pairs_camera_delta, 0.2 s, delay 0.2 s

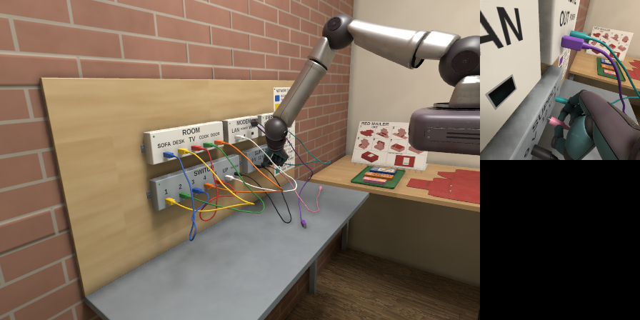R 108 28 1123, -35 79 50, 62 -21 76, 1, tips 18 34 107, 19 55 109, 7 45 63, -10 43 56, -22 42 50. Base. Camera 1278, -4 -97 -24

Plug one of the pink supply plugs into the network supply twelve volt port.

position x=-1 y=-4 z=+0 grip=-1 thumb thumb_x=+4 thumb_y=+26 thumb_z=-18 index index_x=+7 index_y=-25 index_z=-23 middle middle_x=+0 middle_y=+0 middle_z=+0 ring ring_x=+0 ring_y=+0 ring_z=+0 little little_x=+0 little_y=+0 little_z=+0 | base forward=+0 left=+0 turn_left=+0.0
